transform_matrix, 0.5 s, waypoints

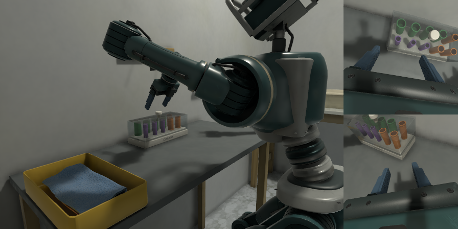R 430 -226 130, 64 54 -55, 65 -76 0, 50. L 480 92 193, 57 1 -82, 1 -100 0, 90. Base. Camera -237 741 345, 68 -70 -20, -72 -69 -2
right matrix: 0.419 0.647 0.637 0.430 0.360 -0.762 0.538 -0.226 0.834 0.005 -0.552 0.130; gripper: 0.050
left matrix: 0.822 0.013 0.569 0.480 0.009 -1.000 0.010 0.092 0.569 -0.003 -0.822 0.193; gripper: 0.090
base: 0.000 0.000 0.000

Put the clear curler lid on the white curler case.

right matrix: 0.419 0.647 0.637 0.429 0.360 -0.763 0.537 -0.226 0.834 0.005 -0.552 0.130
left matrix: 0.824 0.015 0.567 0.452 0.010 -1.000 0.013 0.144 0.567 -0.005 -0.824 0.198
